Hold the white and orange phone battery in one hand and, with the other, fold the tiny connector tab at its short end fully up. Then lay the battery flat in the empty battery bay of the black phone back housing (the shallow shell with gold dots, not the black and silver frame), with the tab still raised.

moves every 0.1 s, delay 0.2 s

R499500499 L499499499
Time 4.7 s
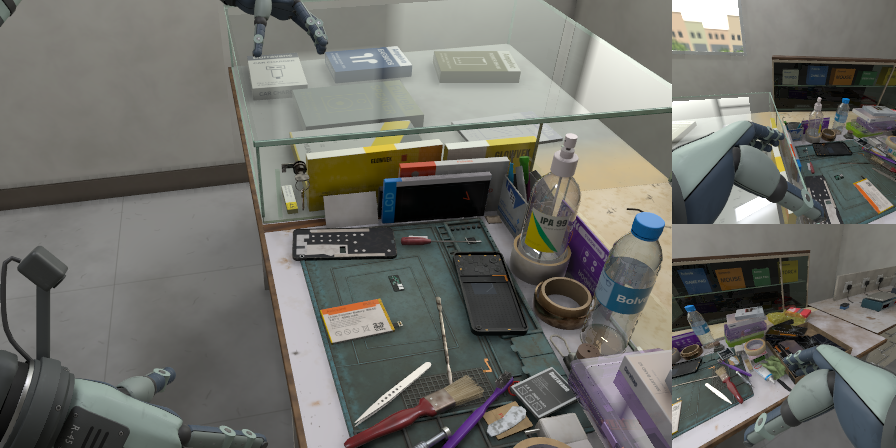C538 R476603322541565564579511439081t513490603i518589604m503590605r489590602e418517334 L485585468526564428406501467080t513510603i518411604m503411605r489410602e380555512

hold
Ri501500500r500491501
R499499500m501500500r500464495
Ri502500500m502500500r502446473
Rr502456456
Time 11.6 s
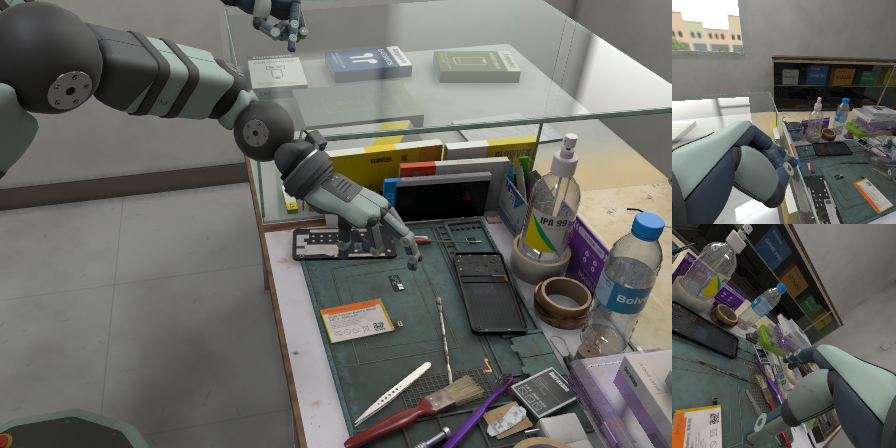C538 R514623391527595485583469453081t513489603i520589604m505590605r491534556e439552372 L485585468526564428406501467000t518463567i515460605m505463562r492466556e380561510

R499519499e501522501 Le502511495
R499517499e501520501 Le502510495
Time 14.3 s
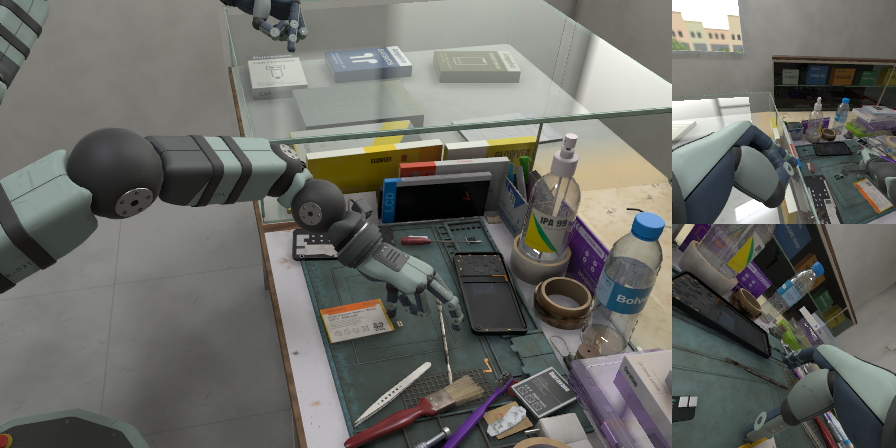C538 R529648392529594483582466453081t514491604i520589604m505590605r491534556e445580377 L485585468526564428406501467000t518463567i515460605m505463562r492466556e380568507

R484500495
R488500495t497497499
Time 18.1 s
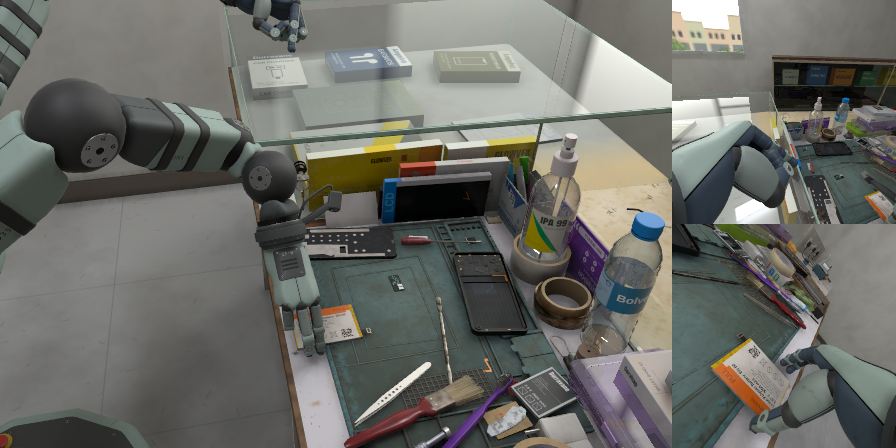C538 R492651390505600501525499403071t512497605i520581606m505581605r492534555e437572382 L485585468526564428406501467000t518463567i515460605m505463562r492466556e380568507

R500502498500501500500
R499501499
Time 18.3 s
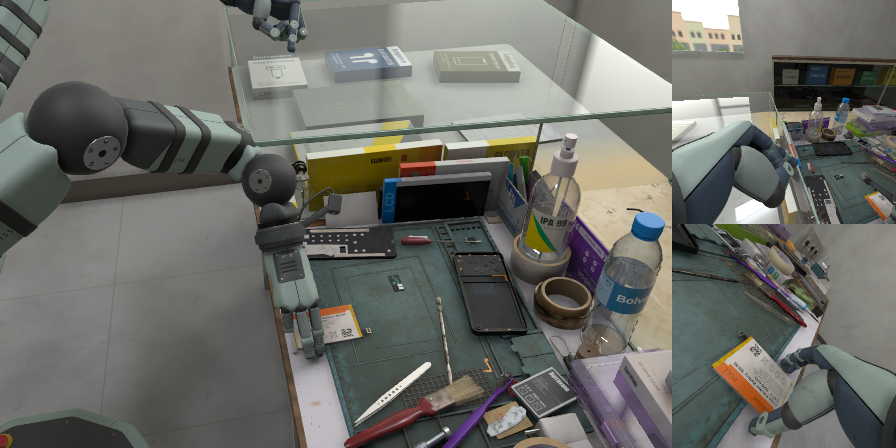C538 R492652390506600500524499403072t512497604i520582605m505581605r492534555e438572382 L485585468526564428406501467000t518463567i515460605m505463562r492466556e380568507

hold
Rt500503500i500497500m500498500
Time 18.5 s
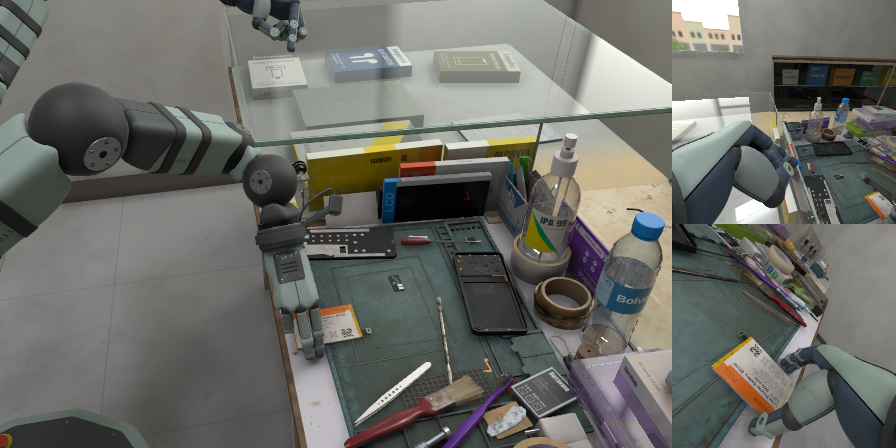C538 R492652390506600500523499403072t512497604i520582605m505581605r492534555e438573383 L485585468526564428406501467000t518463567i515460605m505463562r492466556e380568507

Rt500506500i500494500m500494500
Rt500509500i500491500m500491500
Rt500510500i500489500m500488500
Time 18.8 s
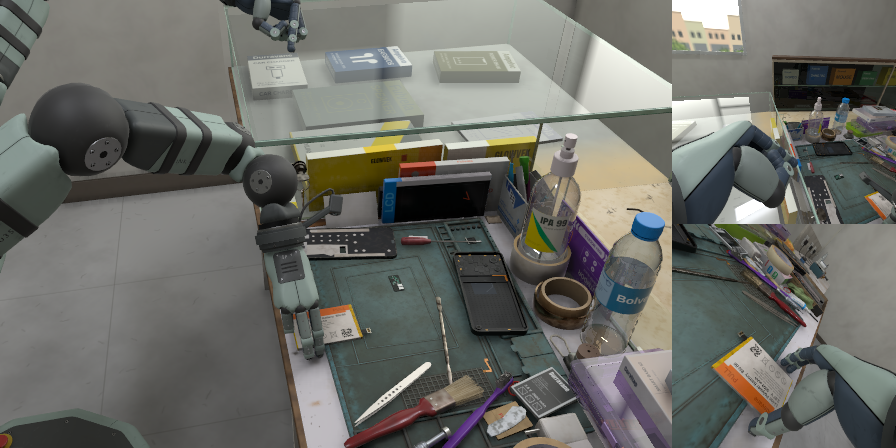C538 R492652390506600500523498403070t513498604i520580605m505581605r492534555e438573383 L485585468526564428406501467000t518463567i515460605m505463562r492466556e380568507

Rt500512500i500489500m500487500
Rt500506500i500497500m500498500
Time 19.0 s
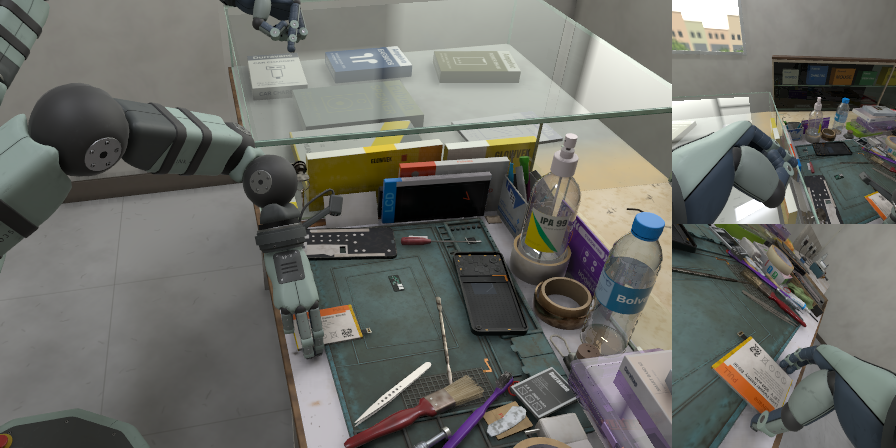C538 R492652390506600500523498403061t513503604i520576605m505577605r492534555e438573383 L485585468526564428406501467000t518463567i515460605m505463562r492466556e380568507

Rt501519499i499492500m500494499r500500498
Rt502532496i499486500m499488499
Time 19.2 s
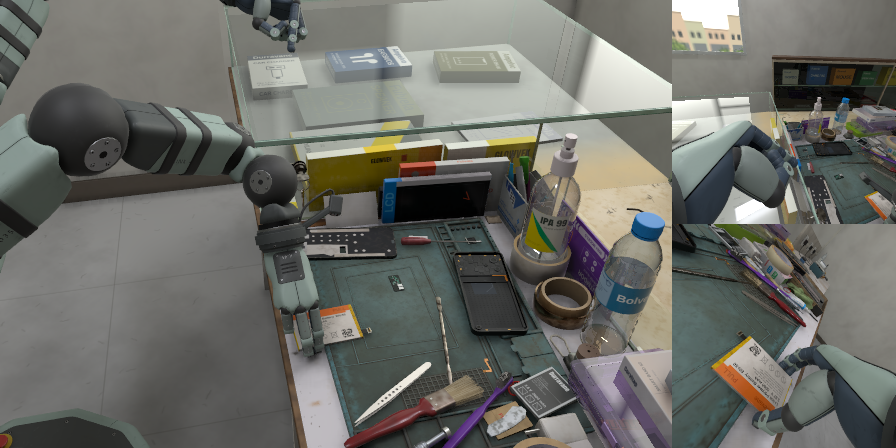C538 R492652390506600500523498403059t512503604i520574605m506574605r492534555e438573383 L485585468526564428406501467000t518463567i515460605m505463562r492466556e380568507

Rt503535494i499483499m499485498r500500497
Rt503535494i499481499m499484498
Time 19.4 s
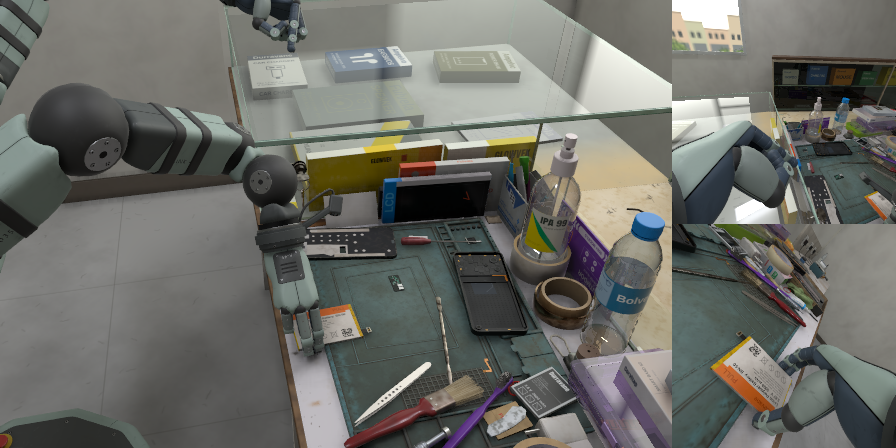C538 R492652390506600500523498403058t512504604i520574605m506575605r492534555e438573383 L485585468526564428406501467000t518463567i515460605m505463562r492466556e380568507

Rt503534494m500483498r500500498
Ri498481498r500500498
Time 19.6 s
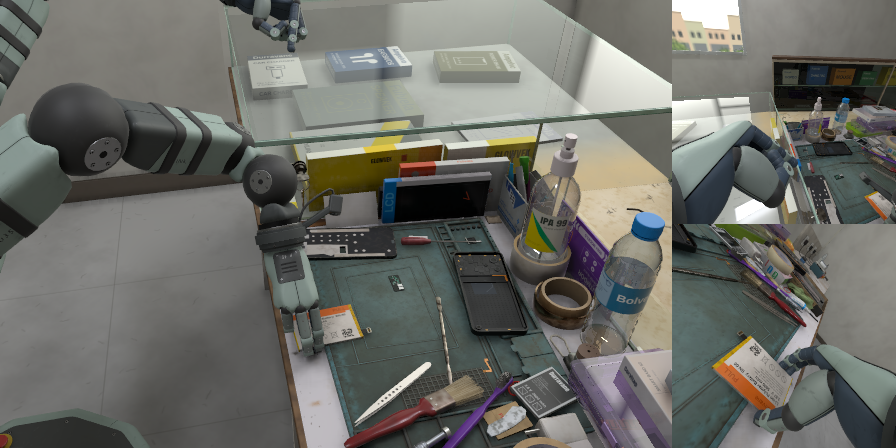C538 R492652390506600500524499403057t512505605i520574605m505575605r492534552e438573383 L485585468526564428406501467000t518463567i515460605m505463562r492466556e380568507

Rr500500498
hold
R500498499t503534493r500500498 L499500498
R499495499 L499500497
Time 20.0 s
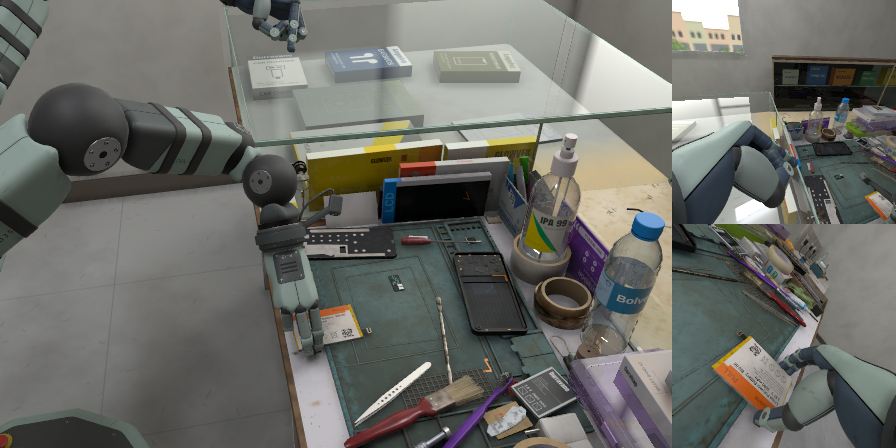C538 R492652390506600500523498403057t512505605i520574605m506575605r492534551e438573383 L485585468526564428406501467000t518463567i515460605m505463562r492466556e380568507

R499490499501499500500 L500501495499499500500
R499485498500497499500r500501498 L500501492
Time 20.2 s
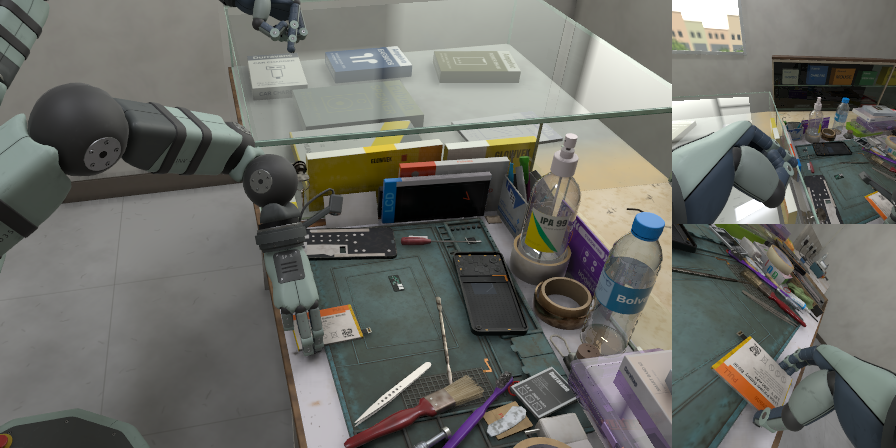C538 R492652390505600500524499403057t512505605i520574605m506574605r492534549e437572383 L485585467526564428406501467000t518463567i515460605m505463562r492466556e380568507

R499484498500493496500 L500502490498499500500
R498485498500489494500 L500503488497499500500
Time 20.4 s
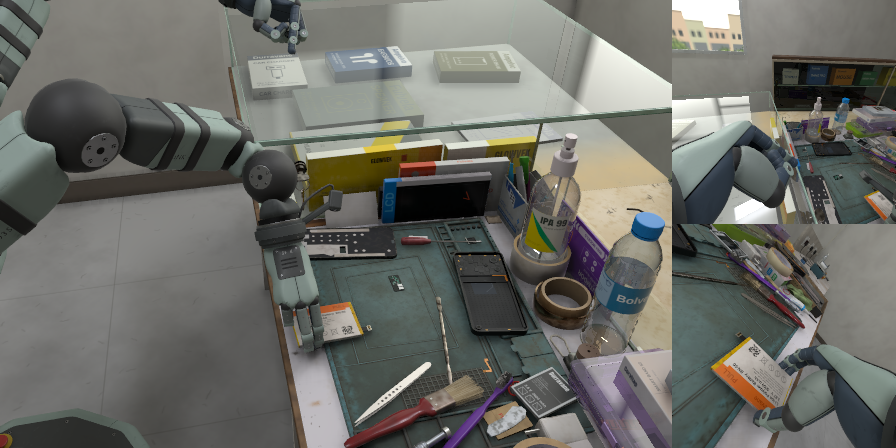C538 R492649390506600500525499403057t512505604i520574605m506574605r492534549e437570382 L485586466526563427406500466000t518463567i515460605m505463562r492466556e380568507

R498486498500486493500 L501505485497498501500
R498485498500484493500m499484497r500501499e489476486 L502505482497498501500
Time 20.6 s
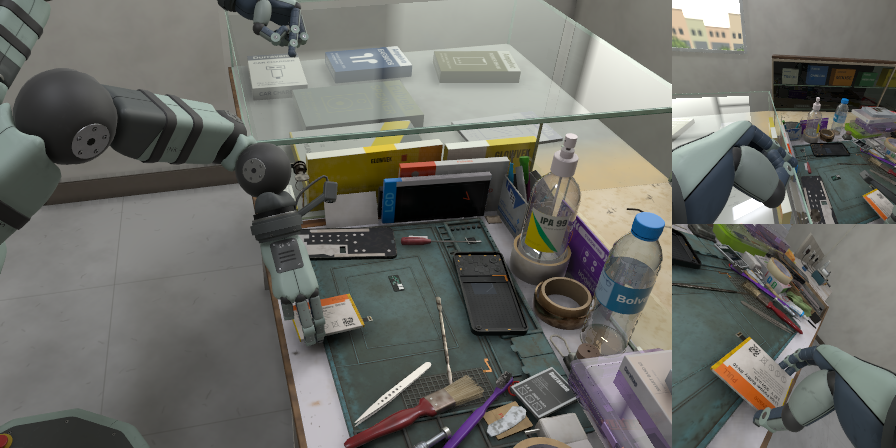C538 R492646390510600501532498405057t512505604i520574605m506574605r492535548e436566379 L485586464527562426406499466000t518463567i515460605m505463562r492466556e381569507

R498483498500483492500 L503506478496497501500
R498483498500483492500 L503508475494497501500
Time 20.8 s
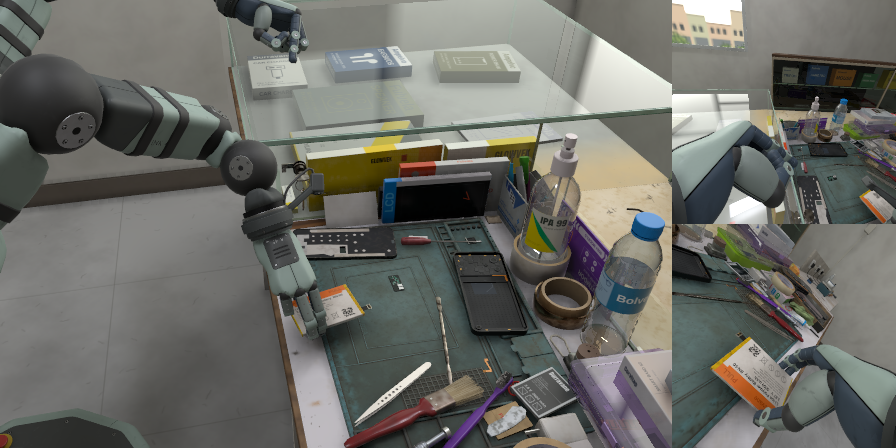C538 R492643390514599502543496410057t512505604i520574605m506574605r492535547e433561376 L486587461527561425407498464000t518463567i515460605m505463562r492466556e382569507

R498484498500483492500e495482481 L503510473494497501500
R499484497500484492500e496484479 L503509474494497501500
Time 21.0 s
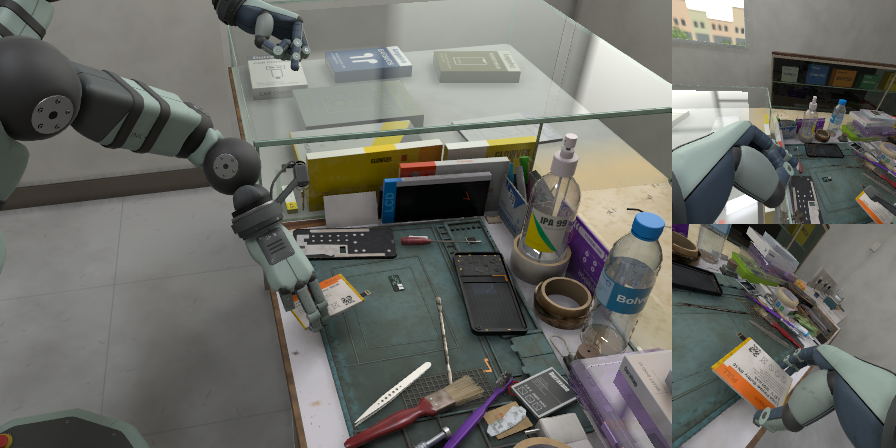C538 R492639390520598504553493416057t512505604i520574605m505574605r491536547e431556373 L487589456529558424408496462000t518463567i515460605m505463562r492466556e383569506

R499484497501484492500 L504509473494497501500
R499484498500483492500 L503509474494496501500
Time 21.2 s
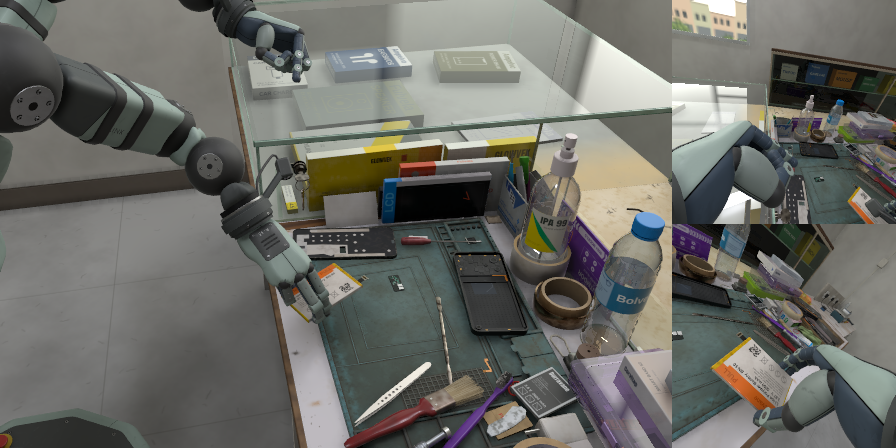C538 R492636390525597507563489423057t512505604i520574605m505574605r491536547e430552368 L488591450530555422408493460000t518463567i515460605m505463562r492466556e385569506

R499483497500483492500 L503509474494496501500
R498484497500483492500 L503508474494497500500
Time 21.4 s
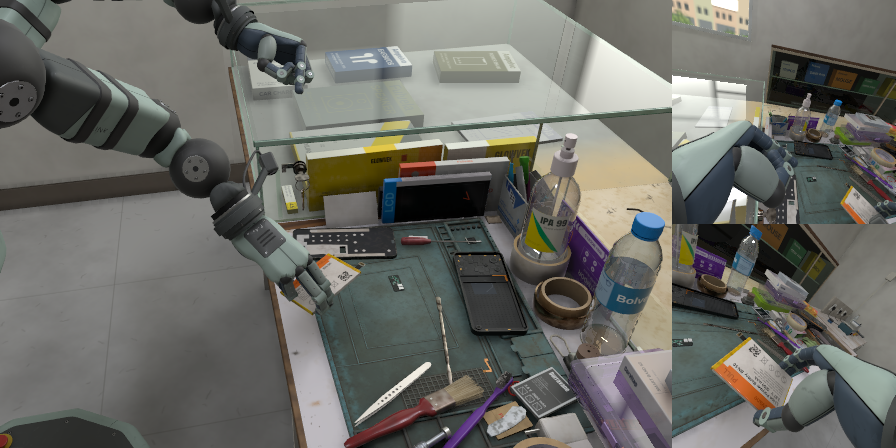C538 R492633390529595510571486431057t512505604i520574605m505574605r491536547e428549364 L489593445532551420410491458000t518463567i515460605m505463562r492466556e388569505

R499484497500484492500 L503509473495497501500
R499484497500484492500 L503509473495497501500
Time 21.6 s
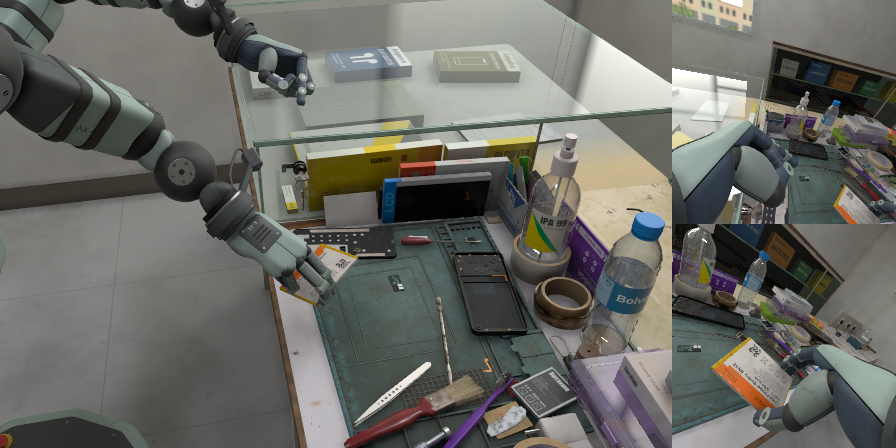C538 R492630389533593514578482440057t512505604i520574605m505574605r491536547e426546360 L490595440533548419411489457000t518463567i515460605m505463562r492466556e390568503

R499484496500483492500 L504509474494496501500
R499484496500483492500 L504509474494496501500
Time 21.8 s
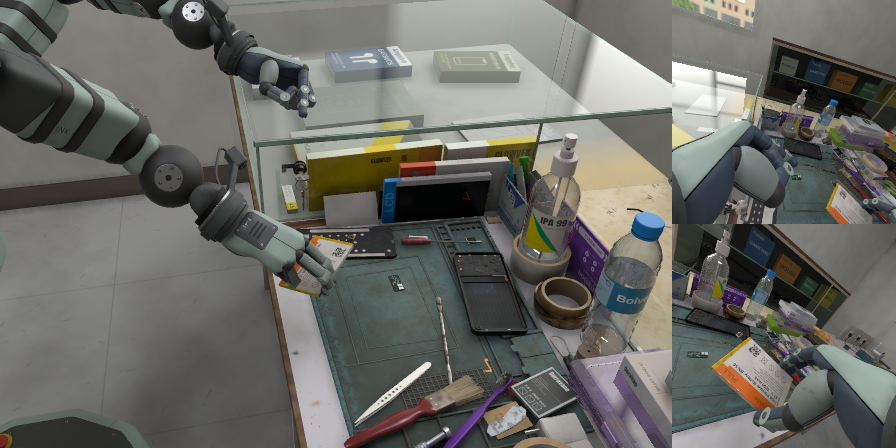C538 R492626389536591518583477449057t512505604i520574605m505574605r491536547e424543356 L490597434535545418412486455000t518463567i515460605m505463562r492466556e393568501

R499484496500483492500 L503509473494497501500
R499484497500483492500 L503509473494497501500
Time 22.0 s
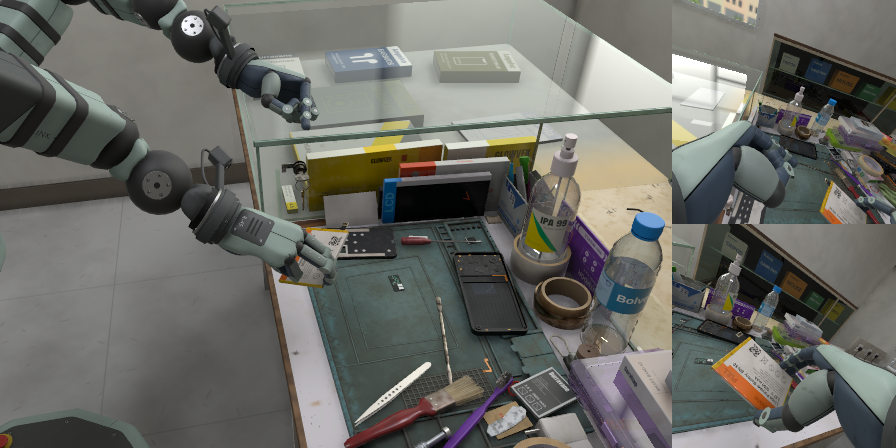C538 R492623389539589523587472460057t512505604i520574605m505574605r491536547e423542350 L492599429537542417413483453000t518463567i515460605m505463562r492466556e397567499

R500484496500483492500 L503509473494497501500
R500485496500484493500 L503509474495497501500e519503487
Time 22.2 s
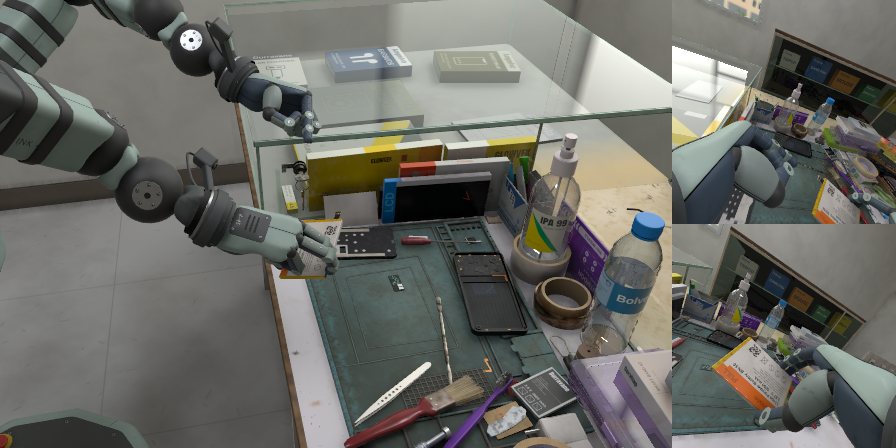C538 R492620388541587528590467471057t512505604i520574605m505574605r491536547e422540343 L493601424538538416414481452000t518463567i515460605m505463562r492466556e400567497

R500486496501486493500 L503508477495497501500
R499488497501489494500 L502506482496497500500
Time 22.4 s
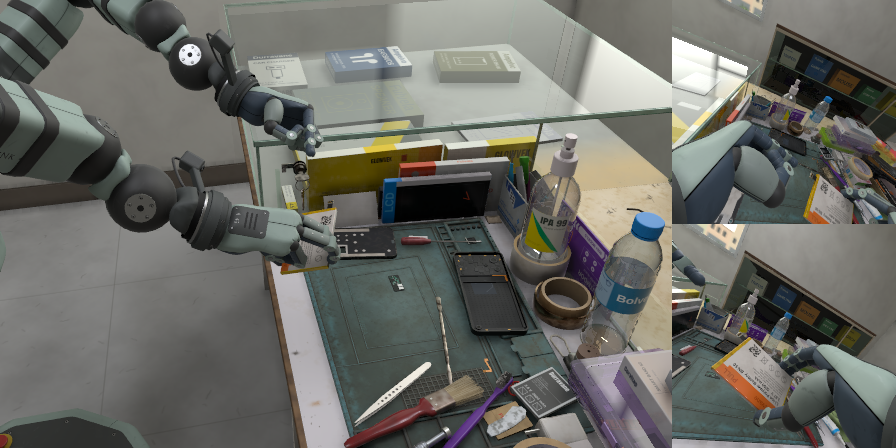C538 R492617388542585532591462482057t512505604i520574605m505574605r491536547e421540335 L493602418540536415416478451000t518463567i515460605m505463562r492466556e404568494

R499491498500491496500 L501504487497498500500
R499493499500494497500 L500502491498499500500
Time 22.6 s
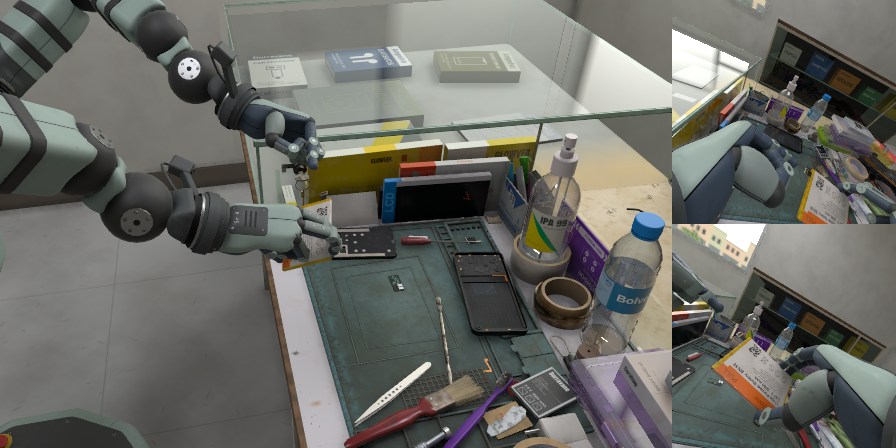C538 R492614387543583536590458489057t512505604i520574605m505574605r491536547e421541328 L494604414542533415417476450000t518463567i515460605m505463562r492466556e407568492

R499496500500497498500 L499501496
hold
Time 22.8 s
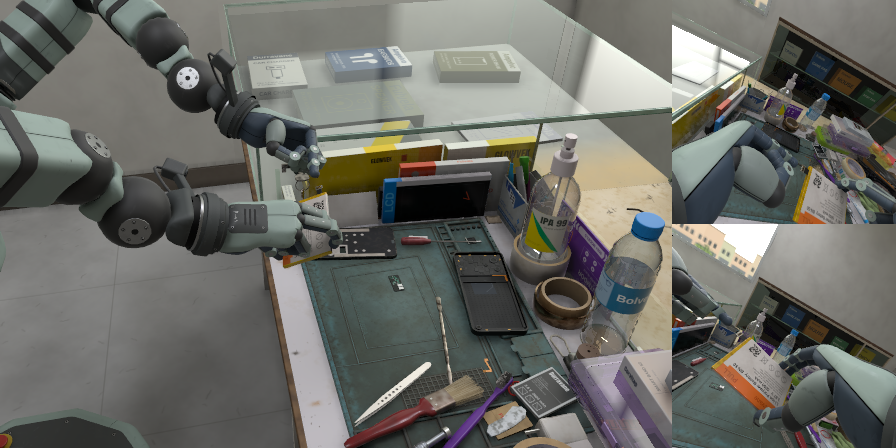C538 R492613387543582538590456494057t512505604i520574605m505574605r491536547e421542324 L495604412542532415417475450000t518463567i515460605m505463562r492466556e408568490

hold
hold
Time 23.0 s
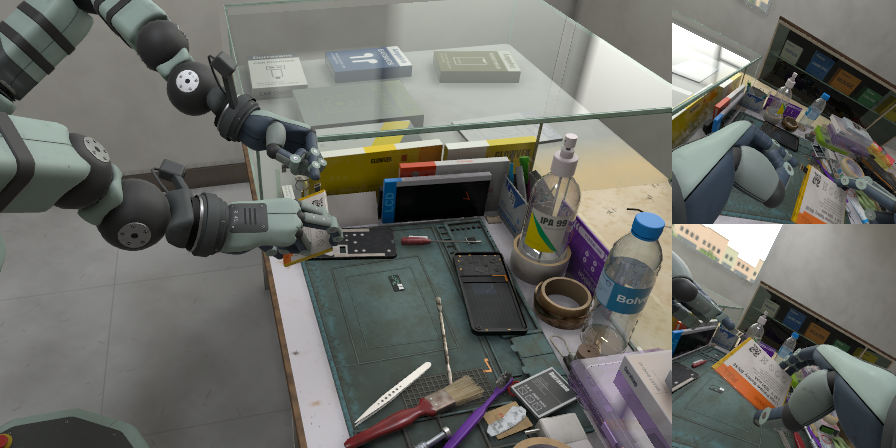C538 R493613387543582539589456494057t512505604i520574605m505574605r491536547e421543323 L494605412542532415417475450000t518463567i515460605m505463562r492466556e408568490

hold
hold
hold
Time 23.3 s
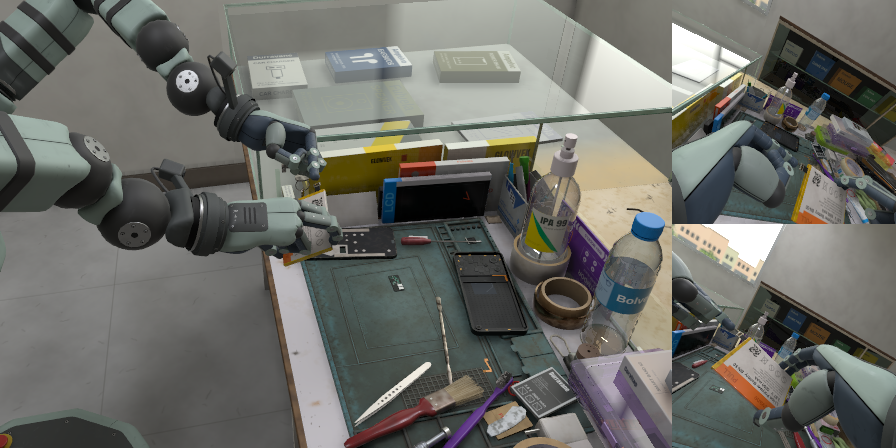C538 R492613387543582539590456494057t512505604i520574605m505574605r491536547e421543323 L494605412542532415417475450000t518463567i515460605m505463562r492466556e408568490

R499500501
L499498499
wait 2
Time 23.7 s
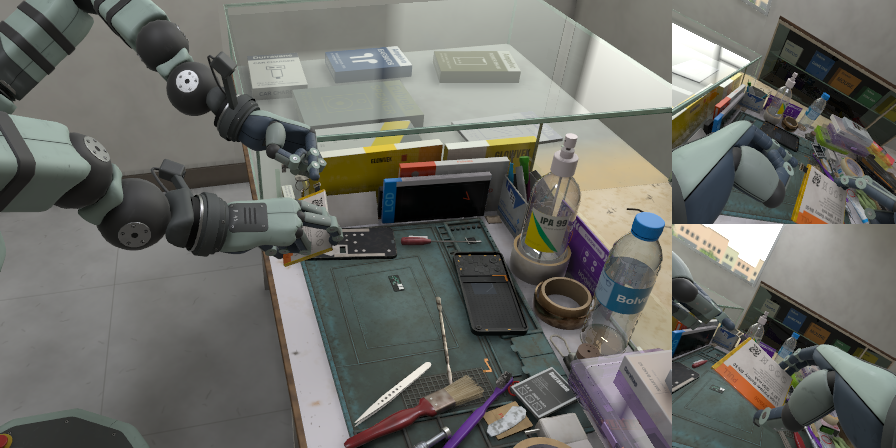C538 R492613387543582539590456494057t512505604i520574605m505574605r491536547e421543324 L494605412542532415417475450000t518463567i515460605m505463562r492466556e408568490

hold
L500503500
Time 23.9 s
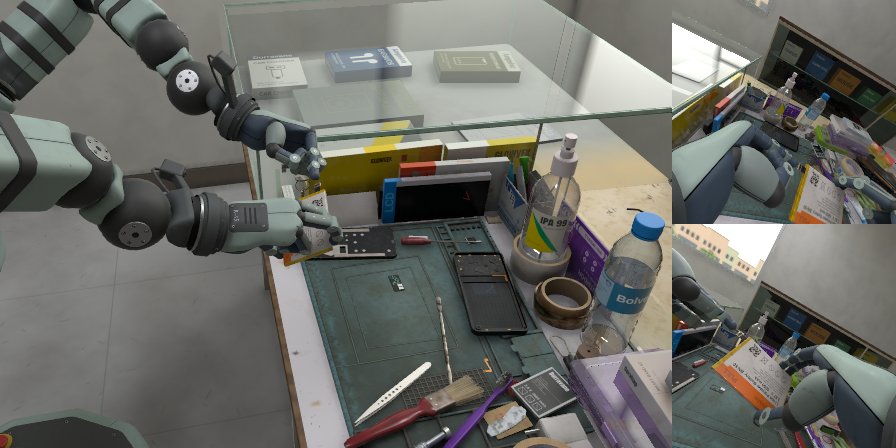C538 R493613387543582539590456494057t512505604i520574605m505574605r491536547e421543324 L494604412542532415417475450000t518463567i515460605m505463562r492466556e408568490

L502506500
L503509497
L504509494
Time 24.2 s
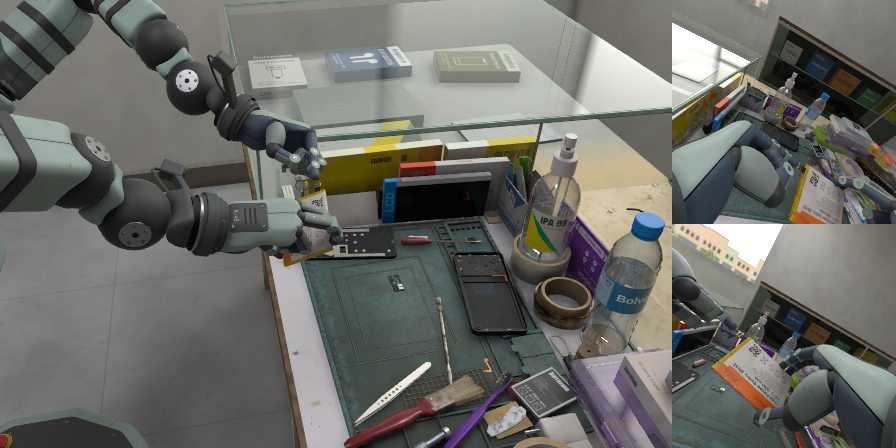C538 R492613387543582539590456494057t512505604i520574605m505574605r491536547e421543324 L495605412542532415417475450000t518463567i515460605m505463562r492466556e409569490

L503506492
L502502493
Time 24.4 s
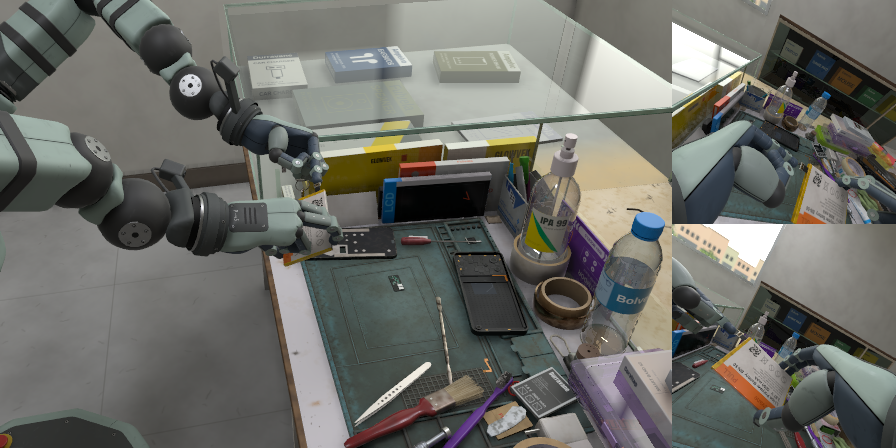C538 R493613388543582539590456494057t512505604i520574605m505574605r491536547e421543324 L496607411542532415417475450000t518463567i515460605m505463562r492466556e410569489

L500500495
L499499497
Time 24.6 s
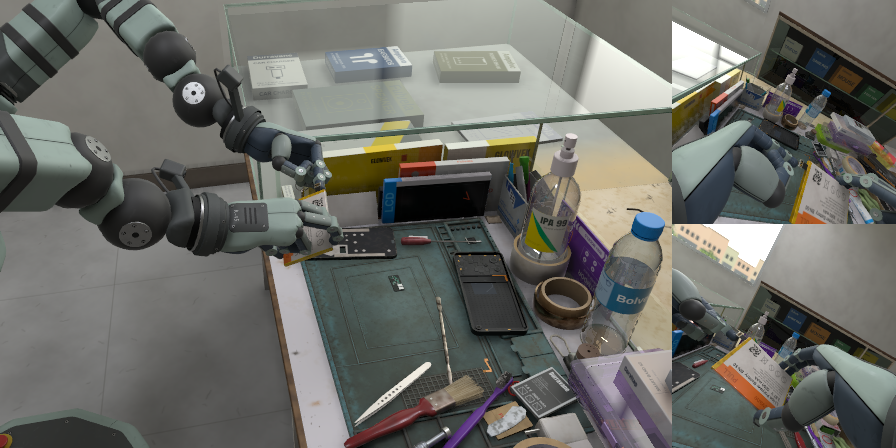C538 R493613387543582539590456494057t512505604i520574605m505574605r491536547e421543324 L496608409542532415417475450000t518463567i515460605m505463562r492466556e412569488

L498498499
L497496500
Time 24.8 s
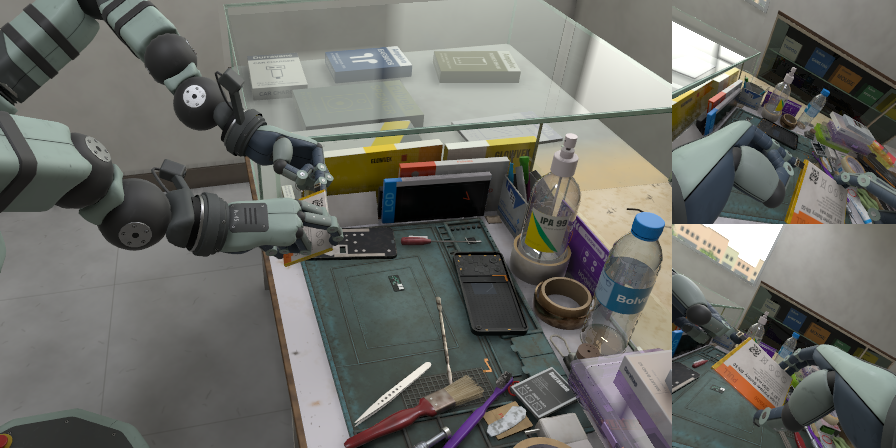C538 R493613387543582539590456494057t512505604i520574605m505574605r491536547e421543324 L497609409542532415417475450000t518463567i515460605m505463562r492466556e412569487

L496494501
L495493500
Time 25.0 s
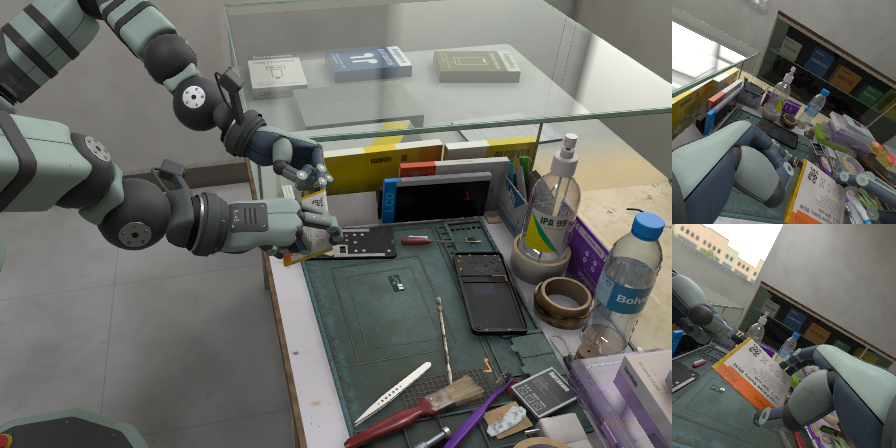C538 R493613387543582539590456494057t512505604i520574605m505574605r491536547e421543324 L497608408542532415417475450000t518463567i515460605m505463562r492466556e412569487

L496493499
L497494498
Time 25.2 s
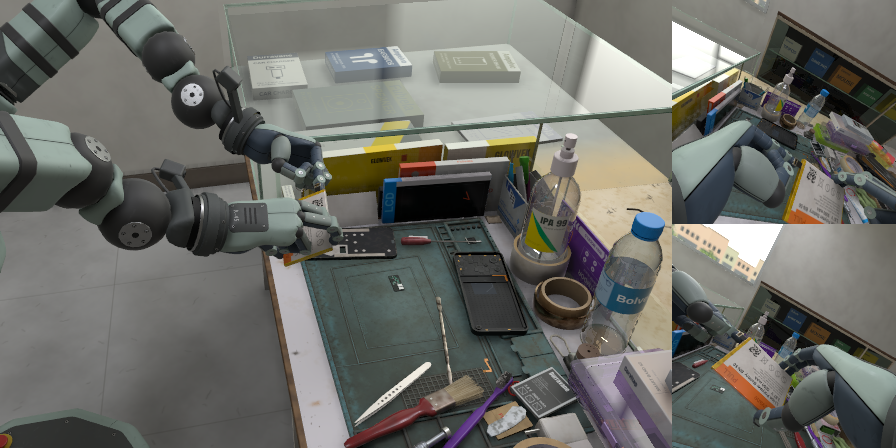C538 R493613387543582539590456494057t512505604i520574605m505574605r491536547e421543324 L496607409542532415417475450000t518463567i515460605m505463562r492466556e411568487

L497495497
L497495496
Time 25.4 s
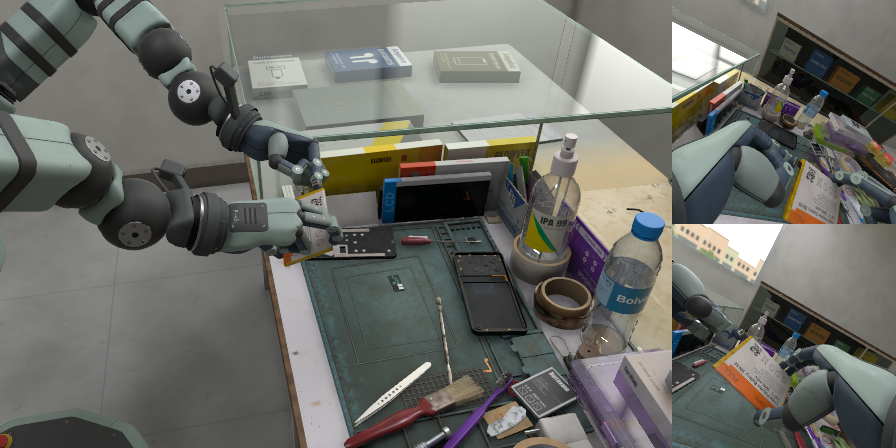C538 R492613387543582539589456494057t512505604i520574605m505574605r491536547e421543324 L495606408542532415417475450000t518463567i515460605m505463562r492466556e411568487

L497496495
L498497495
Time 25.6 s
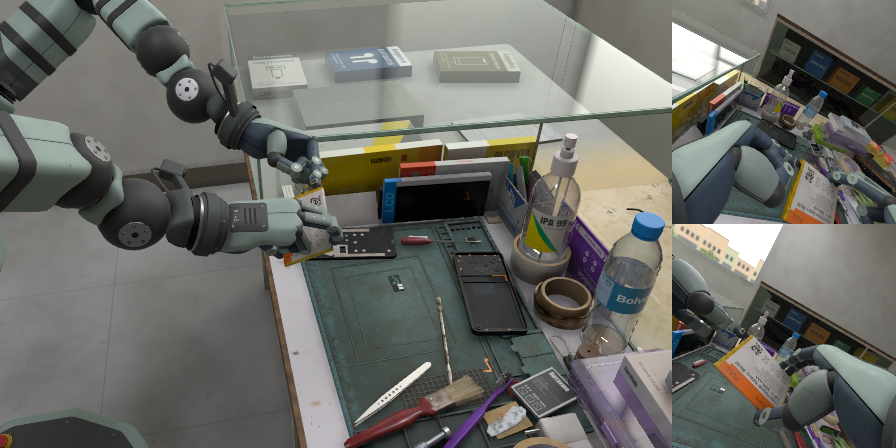C538 R493613387543582539590456494057t512505604i520574605m505574605r491536547e421543324 L495605408542532415417475450000t518463567i515459605m505463562r492466556e411567487

L498499495
L499499496i499501500
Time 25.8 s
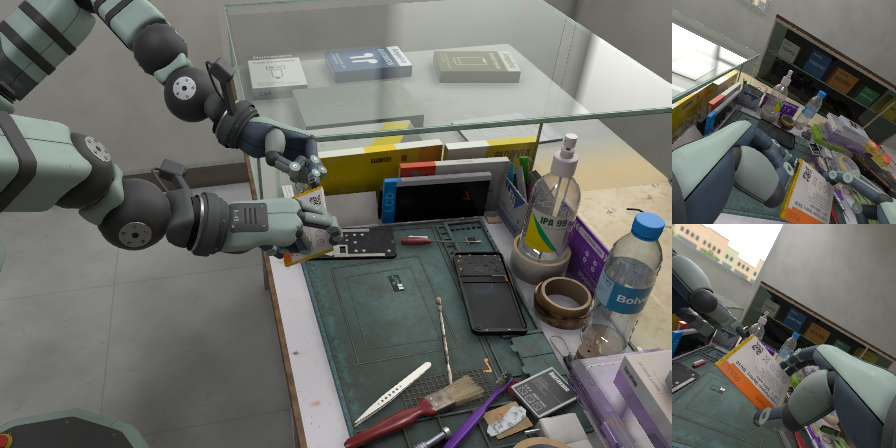C538 R493613387543582539590456494057t512505604i520574605m505574605r491536547e421543324 L495604407542532415417475450000t518463567i515459605m505463562r492466556e411566486

hold
hold
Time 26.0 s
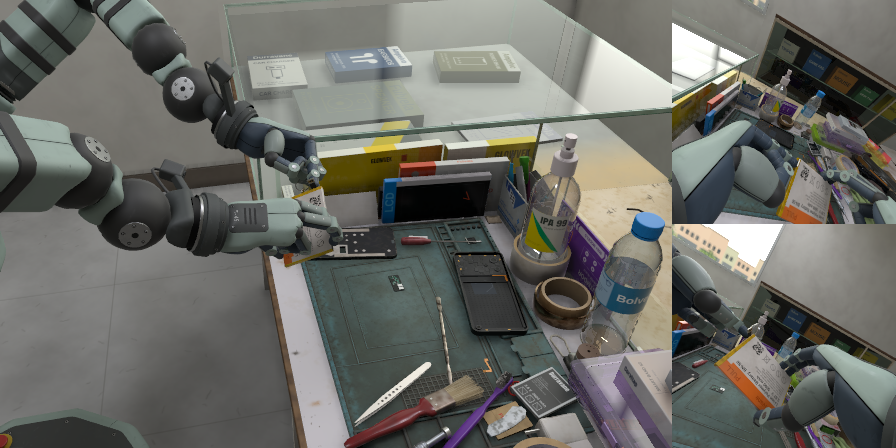C538 R493613387543582539590456494057t512505604i519574605m505574605r491536547e421543324 L494604406542532415417475450000t518463567i515459605m505463562r492466556e411566486

L498499500
L498499502i500501500
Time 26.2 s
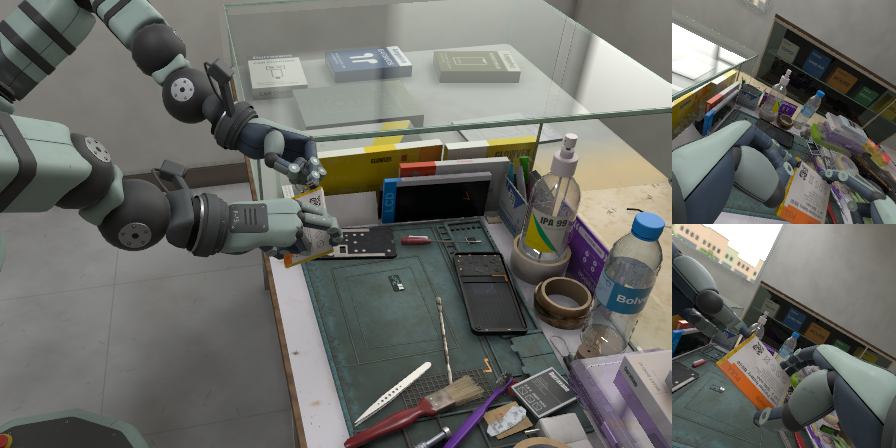C538 R493613387543582539590456494057t512505604i519574605m505574605r491536547e421543324 L495604406542532415417475450000t518463567i514460605m505463562r492466556e411566485

L499499503
L499499503
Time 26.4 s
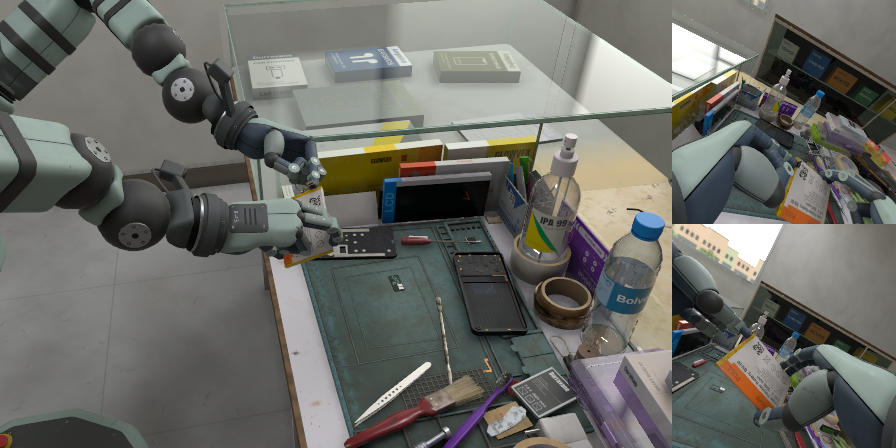C538 R492613387543582539590456494057t512505604i519574605m505574605r491536547e421543324 L494604406542532415417475450000t518463567i514459605m505463562r492466556e411566486

L499498503
L498498503
